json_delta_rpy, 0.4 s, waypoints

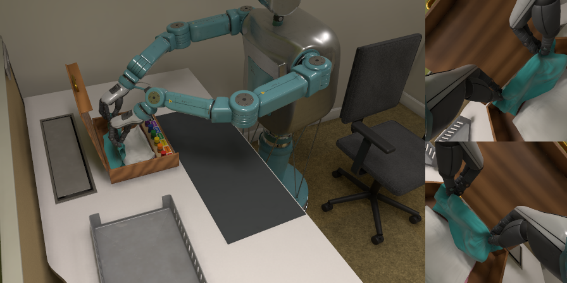R 755 -68 114, 18 2 -98, 97 16 18, 0, tips 15 40 125, 21 53 126, 3 50 126. L 756 74 115, 18 -2 -98, -97 16 -18, 0, tips 15 -45 125, 22 -54 127, 2 -50 125. Base. Camera 918 1064 955, -36 -67 -65, -90 43 5

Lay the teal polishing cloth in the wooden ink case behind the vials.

{"right": {"position": {"x": -35.4, "y": -0.3, "z": -27.2}, "rotation": {"roll": -2.1, "pitch": 10.5, "yaw": -0.7}, "thumb": {"thumb_x": 4.0, "thumb_y": 35.3, "thumb_z": -17.5}, "index": {"index_x": -2.4, "index_y": -24.4, "index_z": -11.6}, "middle": {"middle_x": 2.2, "middle_y": -12.6, "middle_z": -7.3}}, "left": {"position": {"x": -36.4, "y": 0.2, "z": -28.3}, "rotation": {"roll": 1.9, "pitch": 10.5, "yaw": 0.4}, "thumb": {"thumb_x": 4.4, "thumb_y": -34.6, "thumb_z": -17.6}, "index": {"index_x": -4.3, "index_y": 27.0, "index_z": -13.1}, "middle": {"middle_x": 2.9, "middle_y": 10.1, "middle_z": -5.5}}, "base": {"forward": -0.1, "left": 0.2, "turn_left": 0.0}}
